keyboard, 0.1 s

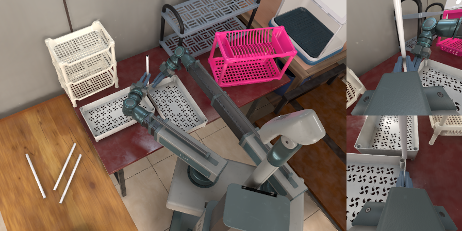R 15 1420 1048, -59 71 -39, -50 5 86, 2. L -20 1293 1012, 31 17 94, 95 0 -31, 10. Camera 2214, 8 85 51, 100 -9 0

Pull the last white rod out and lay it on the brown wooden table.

R> x2 L> r3 i1 x10
